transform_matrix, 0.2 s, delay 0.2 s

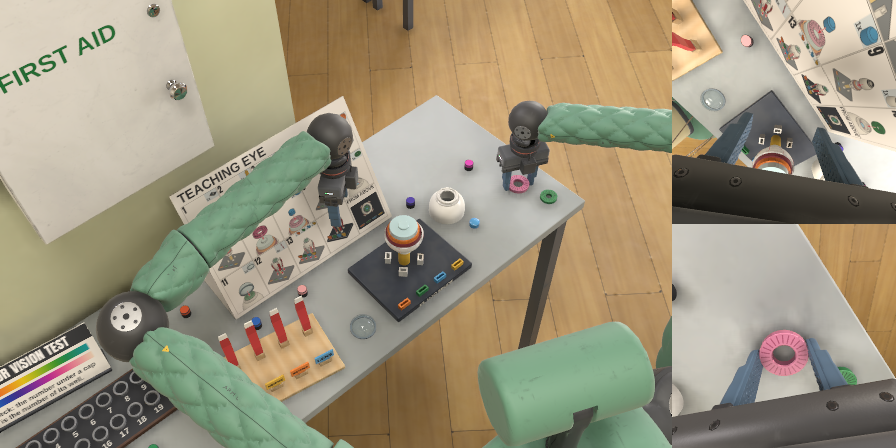R 771 -399 15, 0 0 -100, -18 -98 0, 51. L 741 73 205, -1 -1 -100, 84 -54 0, 71. Base. Camera -232 373 1418, 60 -18 -78, -38 -92 -8
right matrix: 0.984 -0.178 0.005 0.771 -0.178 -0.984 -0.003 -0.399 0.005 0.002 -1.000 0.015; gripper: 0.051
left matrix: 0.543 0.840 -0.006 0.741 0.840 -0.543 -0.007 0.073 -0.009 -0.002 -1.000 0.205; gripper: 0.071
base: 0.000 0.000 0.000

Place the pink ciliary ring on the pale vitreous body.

right matrix: 0.987 -0.162 0.005 0.762 -0.162 -0.987 -0.001 -0.364 0.005 0.000 -1.000 0.053; gripper: 0.045
left matrix: 0.502 0.865 -0.001 0.765 0.865 -0.502 -0.003 0.115 -0.003 0.001 -1.000 0.202
